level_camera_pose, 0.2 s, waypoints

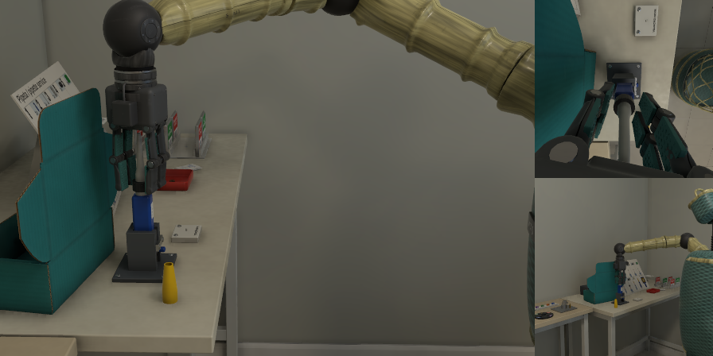R -198 324 1000, 0 100 0, 95 0 -31, 38. Camera 485, 0 31 95, 100 -1 0
R450581500500600500595500469038

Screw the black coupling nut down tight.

R450581500500600500599500516038
